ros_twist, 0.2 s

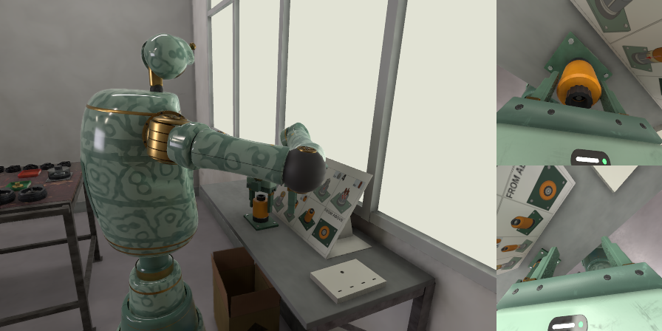R 414 -202 1033, 0 -1 -100, -58 -82 0, 80. L 416 33 926, 0 0 -100, 49 -87 0, 74. Base. Camera -45 -941 1404, 37 89 -28, 92 -38 1

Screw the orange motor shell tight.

right_twist: {linear: {x: 0.000, y: 0.000, z: 0.000}, angular: {x: 0.00, y: 0.00, z: 0.00}}
right_gripper: {position: 0.080}
left_twist: {linear: {x: -0.002, y: 0.001, z: -0.002}, angular: {x: 0.00, y: 0.00, z: 2.21}}
left_gripper: {position: 0.074}
cmd_vel: {linear: {x: 0.000, y: 0.000}, angular: {z: 0.00}}
